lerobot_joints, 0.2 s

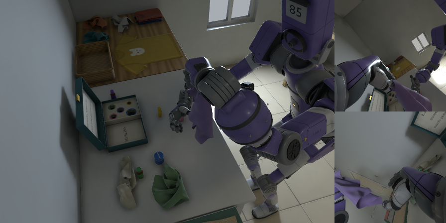R joints 51 27 -24 95 126 -39 16, 531 -17 201, -21 94 26, 98 22 -1, 45, tips 15 17 124, 21 78 125, 4 77 125, -12 78 122. L joints 123 22 -27 62 109 -103 -35, 529 79 483, -1 -42 -91, 3 91 -42, 0, tips 14 -42 124, 22 -50 125, 4 -42 123, -13 -47 122. Torso joints 371. Base. Camera 745 625 971, -14 -68 -72, -97 26 -5
{"right_j1.pos": 51.4, "right_j2.pos": 27.0, "right_j3.pos": -24.3, "right_j4.pos": 95.2, "right_j5.pos": 126.0, "right_j6.pos": -38.8, "right_j7.pos": 15.6, "right_grip.pos": 47, "right_thumb_x.pos": 15.2, "right_thumb_y.pos": 17.0, "right_thumb_z.pos": 124.2, "right_index_x.pos": 20.9, "right_index_y.pos": 77.6, "right_index_z.pos": 125.2, "right_middle_x.pos": 4.1, "right_middle_y.pos": 77.3, "right_middle_z.pos": 125.3, "right_ring_x.pos": -12.3, "right_ring_y.pos": 78.4, "right_ring_z.pos": 121.7, "left_j1.pos": 123.4, "left_j2.pos": 22.0, "left_j3.pos": -27.3, "left_j4.pos": 61.9, "left_j5.pos": 108.6, "left_j6.pos": -102.7, "left_j7.pos": -34.8, "left_grip.pos": 0, "left_thumb_x.pos": 14.5, "left_thumb_y.pos": -41.7, "left_thumb_z.pos": 123.9, "left_index_x.pos": 22.1, "left_index_y.pos": -49.6, "left_index_z.pos": 125.5, "left_middle_x.pos": 4.1, "left_middle_y.pos": -42.4, "left_middle_z.pos": 122.8, "left_ring_x.pos": -12.7, "left_ring_y.pos": -47.0, "left_ring_z.pos": 121.8, "t1.pos": 370.5, "forward.pos": 0.0, "left.pos": 0.0, "turn_left.pos": 0.0}

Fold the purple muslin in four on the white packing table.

{"right_j1.pos": 52.7, "right_j2.pos": 19.8, "right_j3.pos": -25.0, "right_j4.pos": 88.2, "right_j5.pos": 127.7, "right_j6.pos": -43.3, "right_j7.pos": 11.4, "right_grip.pos": 48, "right_thumb_x.pos": 15.3, "right_thumb_y.pos": 16.3, "right_thumb_z.pos": 124.3, "right_index_x.pos": 20.9, "right_index_y.pos": 78.0, "right_index_z.pos": 125.3, "right_middle_x.pos": 4.1, "right_middle_y.pos": 77.6, "right_middle_z.pos": 125.3, "right_ring_x.pos": -12.4, "right_ring_y.pos": 78.9, "right_ring_z.pos": 121.7, "left_j1.pos": 123.4, "left_j2.pos": 22.0, "left_j3.pos": -27.2, "left_j4.pos": 61.9, "left_j5.pos": 108.6, "left_j6.pos": -102.7, "left_j7.pos": -34.8, "left_grip.pos": 0, "left_thumb_x.pos": 19.5, "left_thumb_y.pos": -76.4, "left_thumb_z.pos": 105.2, "left_index_x.pos": 17.9, "left_index_y.pos": -26.4, "left_index_z.pos": 113.4, "left_middle_x.pos": 5.4, "left_middle_y.pos": -36.9, "left_middle_z.pos": 119.6, "left_ring_x.pos": -12.7, "left_ring_y.pos": -47.8, "left_ring_z.pos": 121.8, "t1.pos": 370.5, "forward.pos": 0.0, "left.pos": -0.1, "turn_left.pos": 0.0}
